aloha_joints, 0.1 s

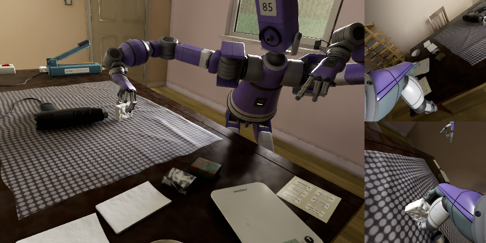R joints 106 113 -81 73 146 -77 -116, 315 -615 43, 30 -10 -95, 46 88 5, 38, tips 15 21 124, 24 73 125, 6 74 125, -10 40 66. L joints 150 45 -78 120 -86 76 -140, 470 50 214, 0 0 -100, -77 64 0, 67, tips 19 -7 124, 27 -142 99, 5 -35 72, -9 -33 67. Torso joints 219. Camera 1246 -301 430, -91 -6 -41, -11 99 9
[2.624, 0.789, -1.361, 2.088, -1.496, 1.332, -2.451, 0.70, 0.019, -0.007, 0.124, 0.027, -0.142, 0.099, 0.005, -0.035, 0.072, -0.009, -0.033, 0.067, 1.849, 1.969, -1.416, 1.282, 2.549, -1.349, -2.032, 0.39, 0.015, 0.021, 0.124, 0.024, 0.073, 0.125, 0.006, 0.074, 0.125, -0.010, 0.040, 0.066, 0.219]

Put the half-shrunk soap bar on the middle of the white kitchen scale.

[2.624, 0.789, -1.361, 2.088, -1.496, 1.332, -2.451, 0.70, 0.019, -0.006, 0.124, 0.026, -0.143, 0.097, 0.005, -0.035, 0.073, -0.010, -0.033, 0.067, 1.849, 1.969, -1.415, 1.281, 2.549, -1.350, -2.032, 0.34, 0.015, 0.024, 0.124, 0.024, 0.069, 0.125, 0.006, 0.070, 0.125, -0.010, 0.040, 0.066, 0.219]
